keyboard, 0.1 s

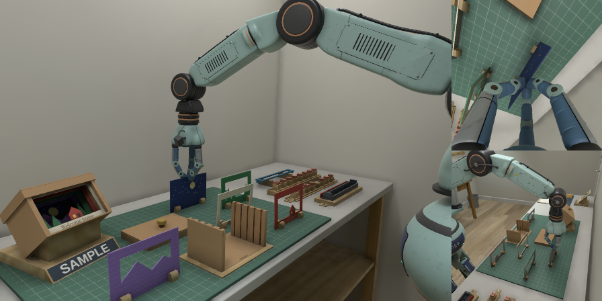R -102 247 965, 0 100 0, -76 0 64, 1, tips 0 -11 147, 6 4 147, -7 4 147. Base. Camera 349, 0 17 98, 100 -2 0

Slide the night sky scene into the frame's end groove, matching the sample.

> x1 thumb 0 2 -1 index -2 -1 -2 middle 2 -1 -2
